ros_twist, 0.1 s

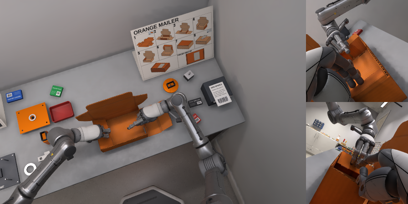R 554 -144 820, -10 60 -80, 10 80 59, 0, tips 27 85 102, 31 119 131, 6 44 69, -11 40 63. L 554 51 844, 4 -20 -98, 3 98 -20, 38, tips 14 -20 134, 26 -72 135, 7 -77 135, -11 -44 71. Base. Camera 241 -99 2099, 30 -11 -95, -34 -94 0

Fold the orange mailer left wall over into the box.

right_twist: {linear: {x: 0.000, y: 0.000, z: 0.000}, angular: {x: 0.00, y: 0.00, z: 0.00}}
right_gripper: {position: 0.000}
right_thumb: {thumb_x: 0.000, thumb_y: 0.000, thumb_z: 0.000}
right_index: {index_x: 0.000, index_y: 0.000, index_z: 0.000}
right_middle: {middle_x: 0.000, middle_y: 0.000, middle_z: 0.000}
right_ring: {ring_x: 0.000, ring_y: 0.000, ring_z: 0.000}
left_twist: {linear: {x: 0.004, y: 0.016, z: -0.020}, angular: {x: 0.14, y: -0.12, z: 0.00}}
left_gripper: {position: 0.027}
left_thumb: {thumb_x: 0.009, thumb_y: -0.008, thumb_z: 0.002}
left_index: {index_x: 0.000, index_y: 0.000, index_z: 0.000}
left_middle: {middle_x: 0.000, middle_y: 0.000, middle_z: 0.000}
left_ring: {ring_x: 0.000, ring_y: 0.000, ring_z: -0.017}
cmd_vel: {linear: {x: 0.000, y: 0.000}, angular: {z: 0.00}}
